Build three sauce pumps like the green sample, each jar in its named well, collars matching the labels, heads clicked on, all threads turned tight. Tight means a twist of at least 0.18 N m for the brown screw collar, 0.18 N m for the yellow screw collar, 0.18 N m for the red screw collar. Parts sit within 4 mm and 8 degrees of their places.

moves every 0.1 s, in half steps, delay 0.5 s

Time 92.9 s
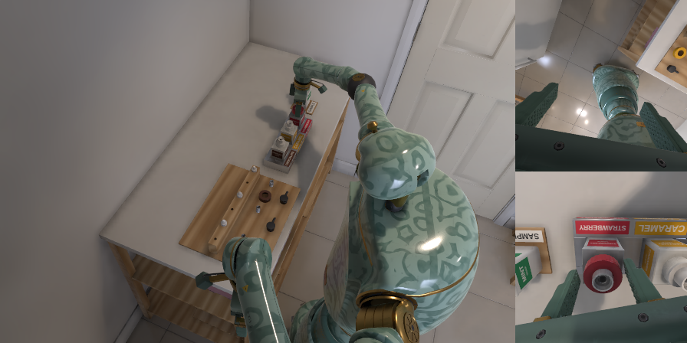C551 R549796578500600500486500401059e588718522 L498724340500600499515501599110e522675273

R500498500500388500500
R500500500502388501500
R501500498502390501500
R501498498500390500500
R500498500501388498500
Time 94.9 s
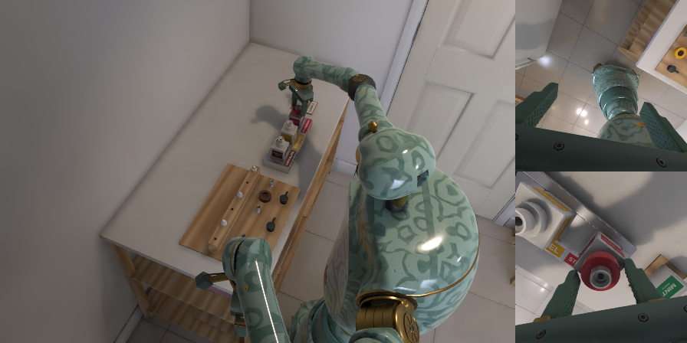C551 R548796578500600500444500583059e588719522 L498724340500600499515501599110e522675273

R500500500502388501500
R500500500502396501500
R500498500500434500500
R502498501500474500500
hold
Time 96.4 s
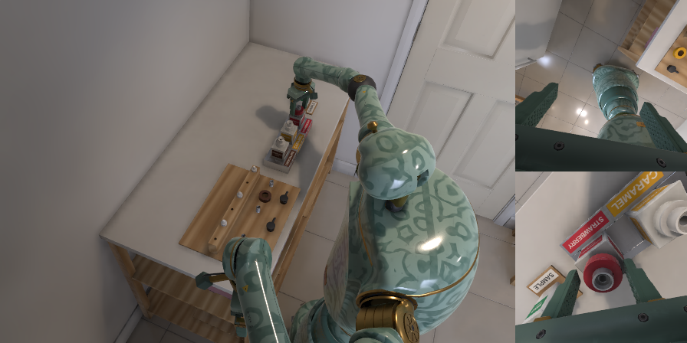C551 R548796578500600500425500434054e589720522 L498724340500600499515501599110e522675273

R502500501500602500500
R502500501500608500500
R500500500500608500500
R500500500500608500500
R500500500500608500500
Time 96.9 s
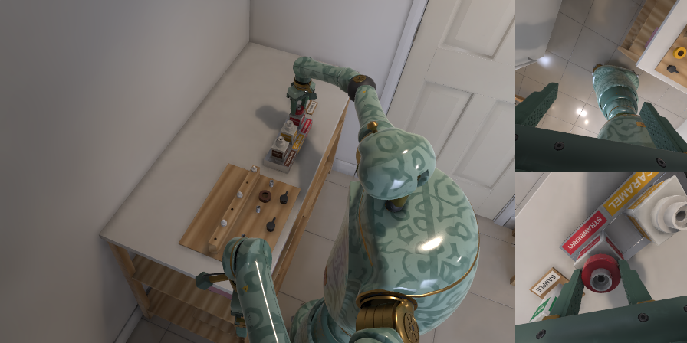C551 R548796578500600500417500444046e588720522 L498724340500600499515501599110e522675273

R502500501499608502500
R500500503499608502500
R500500503500608500500
R499502502500608500500
R499500502500608500500
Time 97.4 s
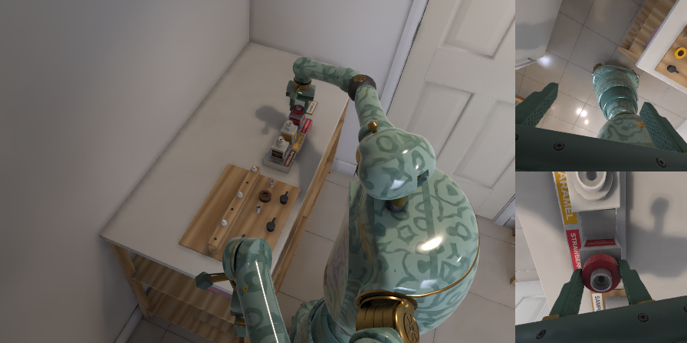C551 R548796578500600500406500534046e589720522 L498724340500600499515501599110e522675273

R499500502500608500500
R500500503500608500500
R502500501500608500500
R502500501500608500500
R502500501500608500500
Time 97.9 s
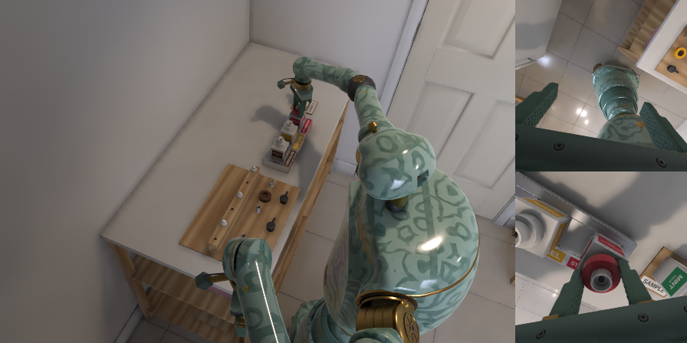C551 R548796578500600500475500597046e588720522 L498724340500600499515501599110e522675273

R502500501500608500500
R502500501501608498500
R502500501500608497500
R502500501498608499500
R500498500500608500500
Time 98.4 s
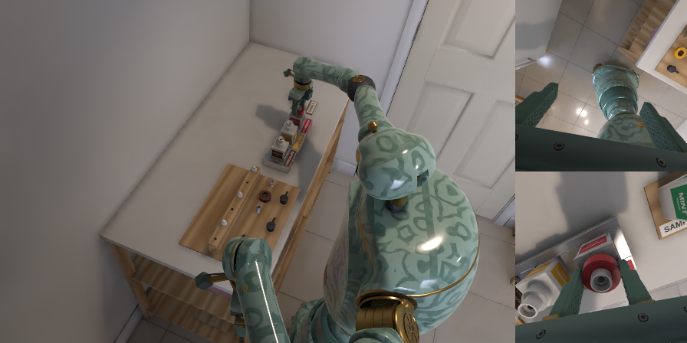C551 R548797578500600500565500576046e588720522 L498724340500600499515501599110e522675273

R500498500500608500500
R500498500500604500500
R500500500500592500500
R500500500500574500500
R500500500500546500500
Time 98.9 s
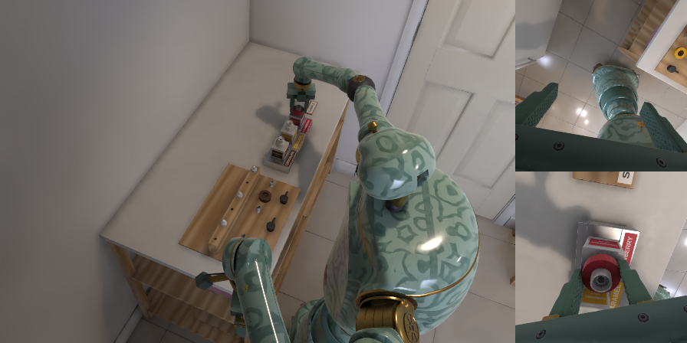C551 R548797578500600500599500489046e588720522 L498724340500600499515501599110e522675273

hold
hold
hold
hold
R500498500500504500516
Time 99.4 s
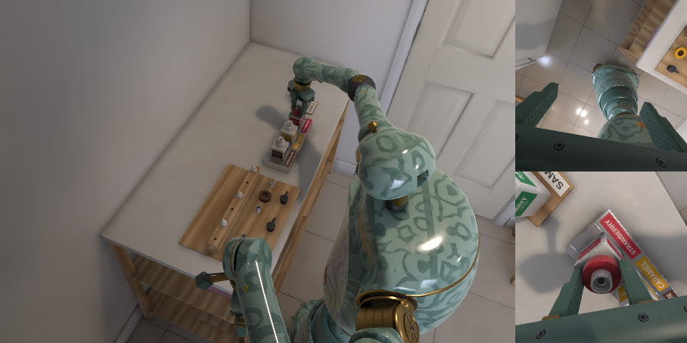C551 R548797578500600500558500419046e588720522 L498724340500600499515501599110e522675273

hold
hold
R500500500
R500500500502494501500
R500500500502454501500
R503498500500412500500
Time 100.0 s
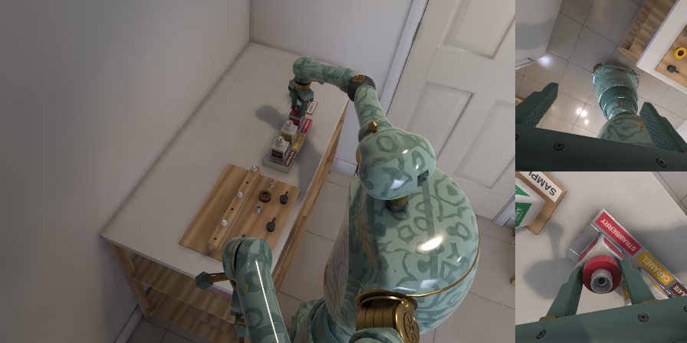C551 R548797578500600500552500415062e588720522 L498724340500600499515501599110e522675273

R501498498500388500500
R500494500500388500500
R500470500500414500500
R498440496500444500500
R488420476502458501500
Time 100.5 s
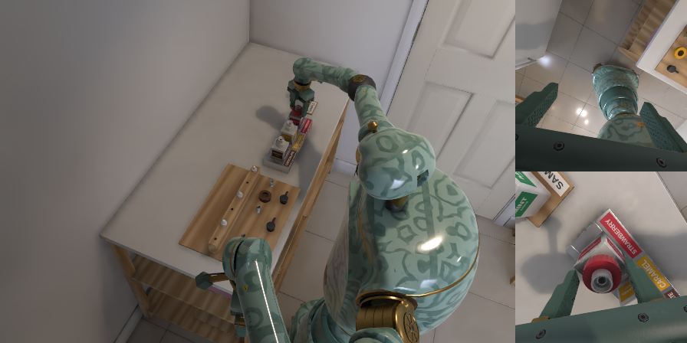C551 R548797578500600501569501427062e588720522 L498724340500600499515501599110e522675273

R473420453500462500500
R456446428500462500500e526458499
R442478410500462500500e516480499
R437500401500462500500
R438508399498464499500
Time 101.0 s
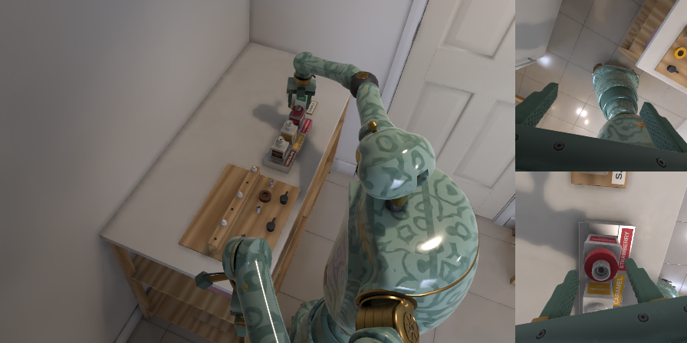C551 R548789577500600500600500495062e590717522 L498724341500600499515501599110e522675273

R439510398497464500500
R440512396497462500500
R442510397499462502500
R443510396500462500500
R446510395500462500500
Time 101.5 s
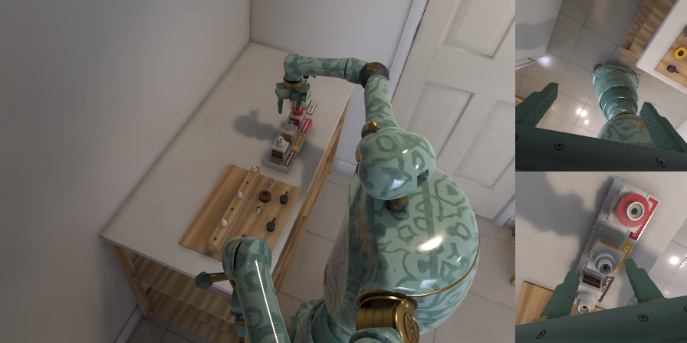C551 R535780557500600501596499529062e596707521 L498724340500600499515501599110e522675273

R448512392500462500500
R449510390497462500500
R454510391498462499500
R458510389500462500500
R459510387500462500500
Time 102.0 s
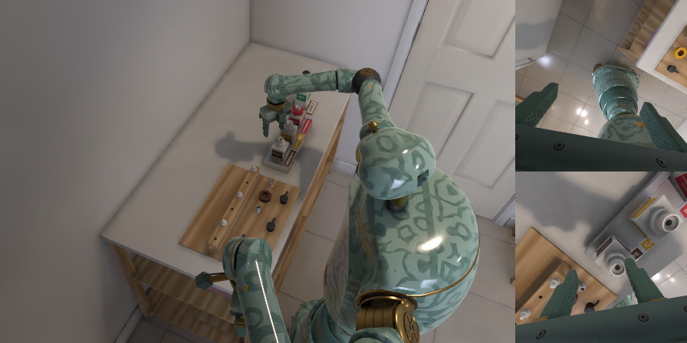C551 R520783530500600501580499559062e591713522 L498724340500600499515501599110e522675273

R460510389499462502500
R464510387500462500500
R467510386500462500500
R470510386500462500500
R473510385500462500500
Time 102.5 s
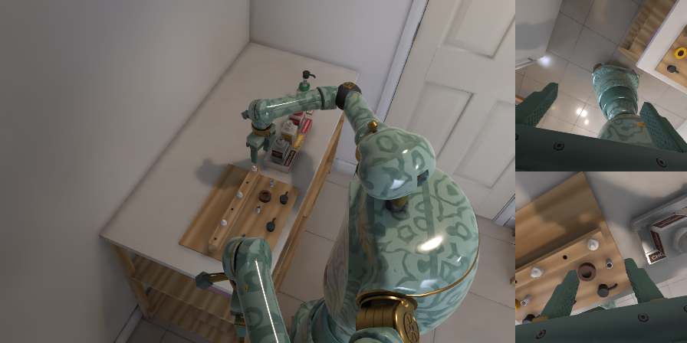C551 R507786502500600501556499583062e578727520 L498724340500600499515501599110e522675273

R474510384500462500500
R476510385498462499500
R478510385498462499500
R481512384499462502500
R481516384499462502500e439532425
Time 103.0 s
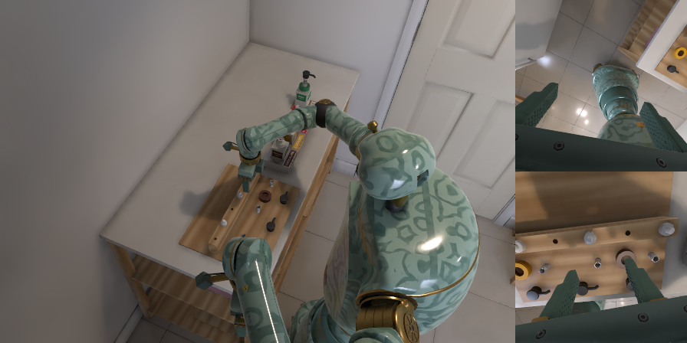C551 R498789473500600501524499597062e560739512 L498724340500600499515501599110e522675273

R484528391500464500500e451540419
R485546399500464500500
R491572431499462502500
R496590462499462502500
R500584487499462502500
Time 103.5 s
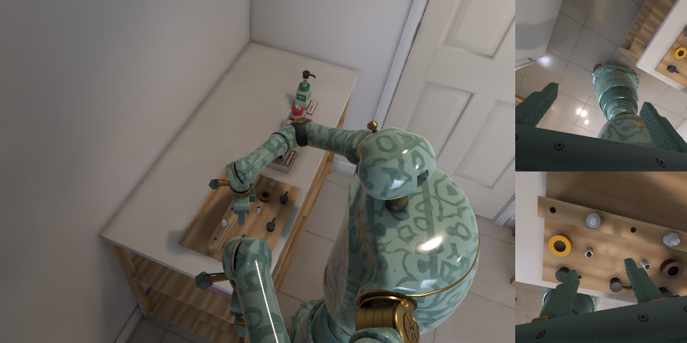C551 R492792443500600501490499600062e541746497 L498724340500600499515501599110e522675273

R501562498499464502500
R502532504499478502500
R500510503
R500500503500500500500
hold
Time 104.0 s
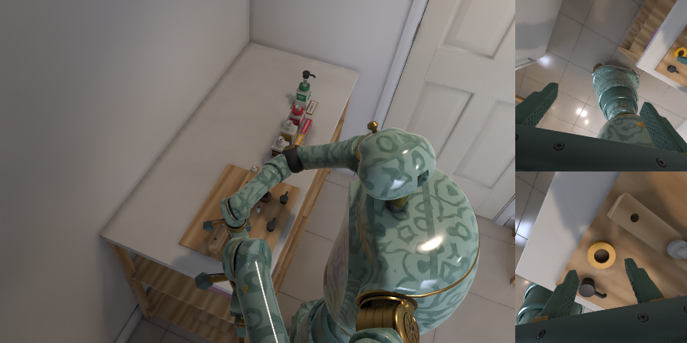C551 R489809424500600501458500591062e535758479 L498724340500600499515501599110e522675273

hold
hold
hold
hold
R499498502
hold
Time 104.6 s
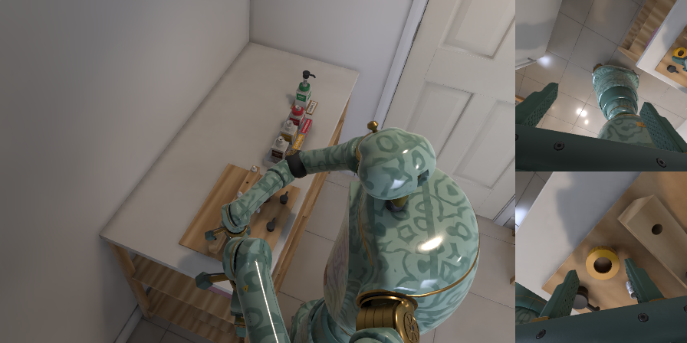C551 R489815424500600500446500584062e538763477 L498724340500600499515501599110e522675273

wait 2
R500514500
R497528500
R497532500
R499524502
R502512501
R500504500
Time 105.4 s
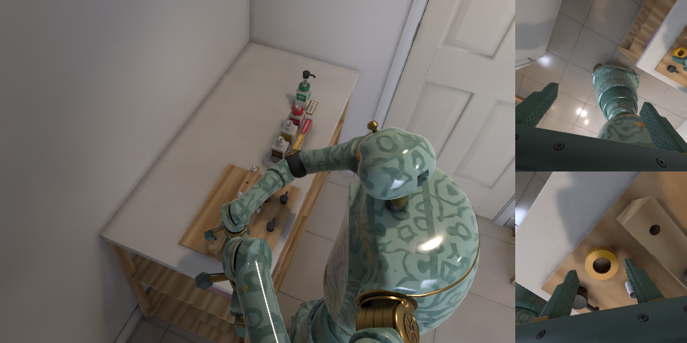C551 R489815424500600500446500584062e537762477 L498724340500600499515501599110e522675273

hold
hold
R502498501500500500473
hold
hold
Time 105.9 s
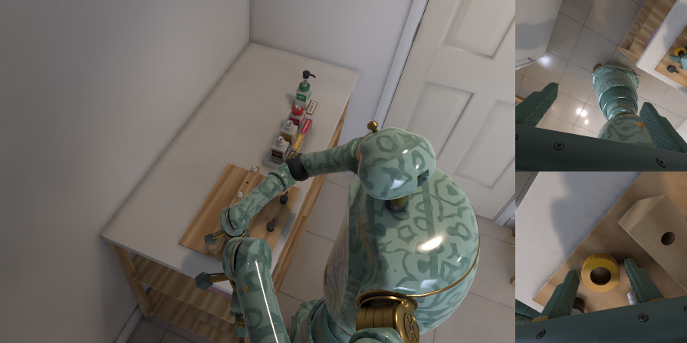C551 R488821424500600500446500584062e539765475 L498724340500600499515501599110e522675273

hold
R500494500
R500470500
R501440498500496500500e487482510
R501412498500484500500
R501394498500470500500
R502386501500462500500
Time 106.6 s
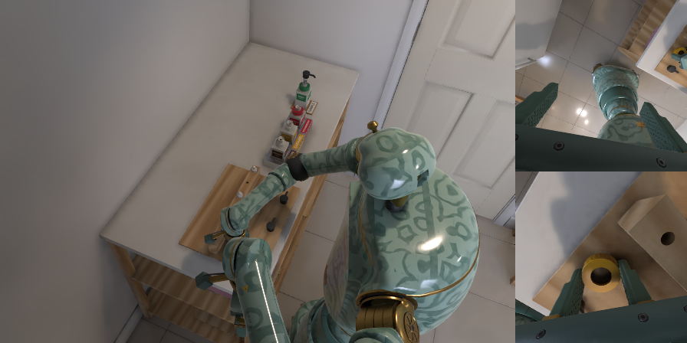C551 R488821424500600500446500584045e539765475 L498724340500600499515501599110e522675273

R504386505501462498500
R518396523501462498500
R534412545501460498500e502444554
R552440571500460497500e535466571
R560466587500460497500e560484577
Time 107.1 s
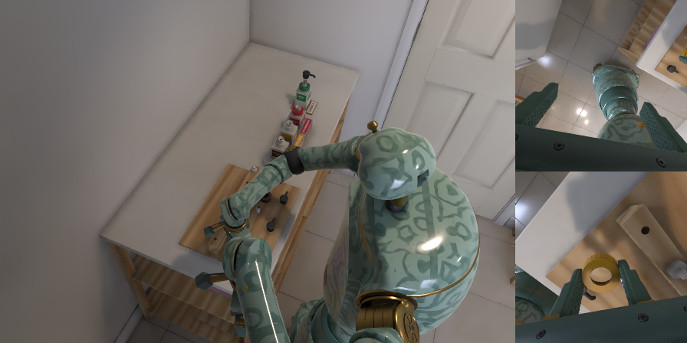C551 R488804424499600500437499578045e535758479 L498724340500600499515501599110e522675273

R565484598501462498500
R565492598501462498500
R564494599501462498500
R562496601501460498500e606490561
R560496601500460500500e612488553
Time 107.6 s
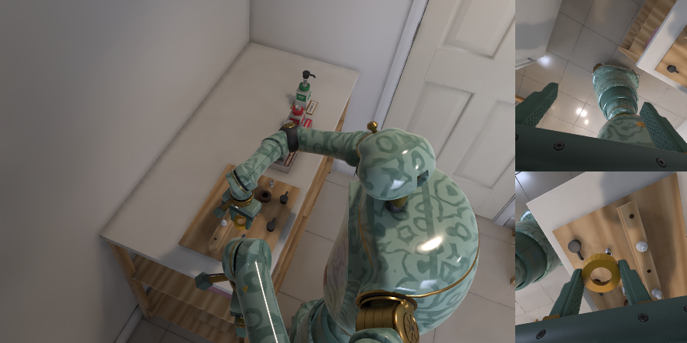C551 R494780433499600500415499552045e533743491 L498725340500600499515501599110e522675273

R557496604500462500500
R553496606501462498500
R550496607501462498500
R545496600500464500500
R540494597500466500500
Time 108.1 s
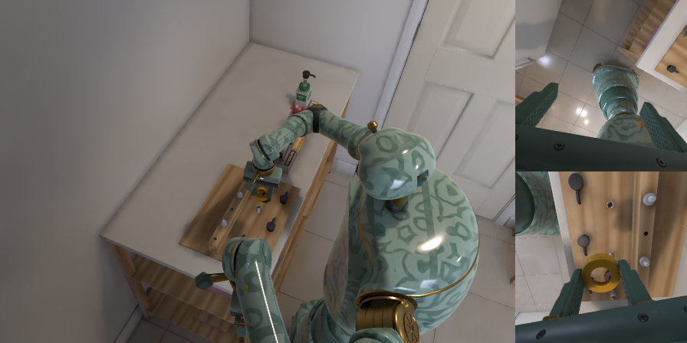C551 R510777458499600500402499520045e556741510 L498724340500600499515501599110e522675273

R532492598502464501500e556308504
R528490603502462501500
R528490613500462503500
R529492616500462503500
R527494615502460501500
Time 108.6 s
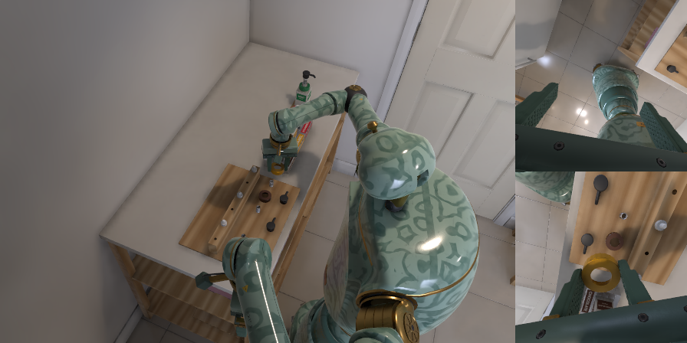C551 R524776484500600499401500486045e586726521 L498724340500600499515501599110e522675273

R524494612503460500500
R520494611503460500500
R517496612501460498500
R515506611500460500500
R515520608502460501500
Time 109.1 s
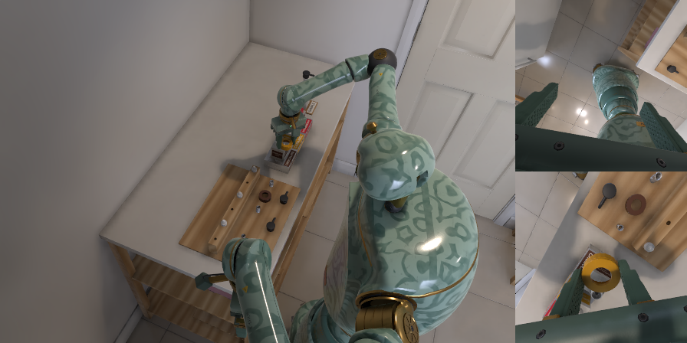C551 R531775512500600500411500455045e598692519 L498724340500600499515501599110e522675273

R511548586503462500500
R505576554503462500500
R502580524503472500500
R501566506500486500500
R500540497500496500500
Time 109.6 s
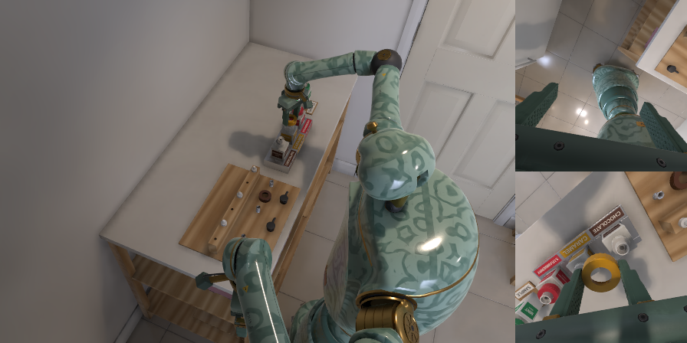C551 R536774541500600499432499427045e601694519 L498724340500600499515501599110e522675273

R500516497
R500504497
hold
hold
hold
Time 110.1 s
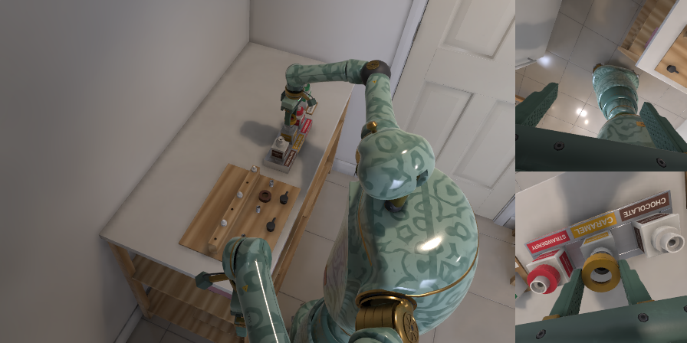C551 R538789555500600500452500412045e596706521 L498724340500600499515501599110e522675273

hold
hold
R498498499
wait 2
R502502501
R502506501
R503506500
R503506500
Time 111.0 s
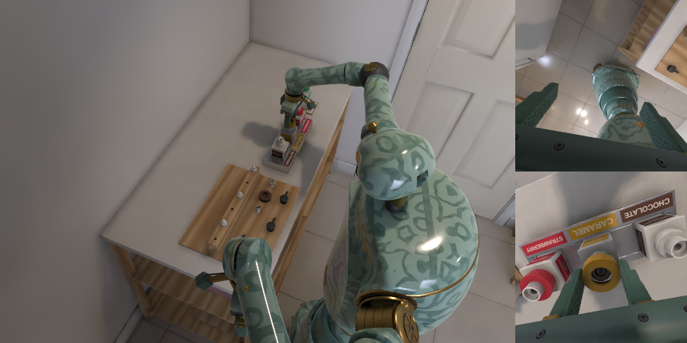C551 R538792554500600500453500412045e596707521 L498724340500600499515501599110e522675273

R503506500
R500508500
hold
hold
hold
